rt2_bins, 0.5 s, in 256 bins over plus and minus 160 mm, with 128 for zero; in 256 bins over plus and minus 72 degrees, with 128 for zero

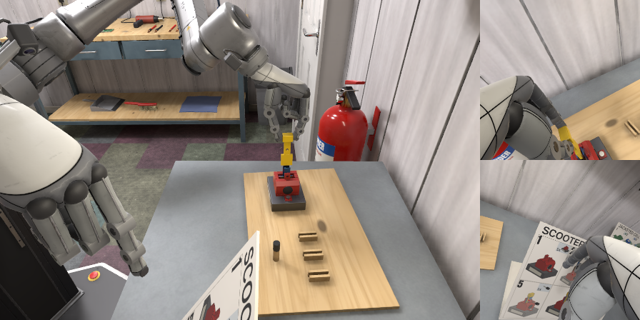R 634 -66 279, 0 0 -100, 100 0 0, 74, tips 9 -10 133, 17 112 134, 7 47 80, -11 44 71. L 676 358 180, 11 -14 -98, -86 -51 -3, 9, tips 15 -31 135, 18 -64 136, 7 -49 67, -11 -46 60. Camera 866 -167 507, -42 70 -58, 88 48 -4

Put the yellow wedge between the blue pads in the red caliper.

0 128 128 128 128 128 128 74 128 128 128 128 128 128 128 128 128 128 128 128 129 130 114 128 130 131 255 128 128 128 128 128 128 128 128 128 128 128 128
